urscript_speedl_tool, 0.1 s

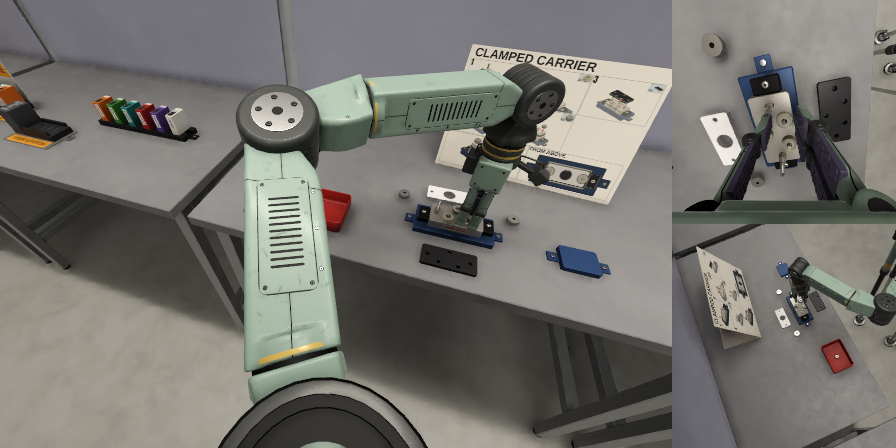R 280 432 429, 0 100 0, -50 0 -86, 30. Camera 498, 0 73 68, 100 0 0

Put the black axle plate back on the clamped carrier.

speedl(in_tool([-0.005, 0.027, -0.042, 0.00, 0.00, 0.00]), a=5)
rq_move(114)
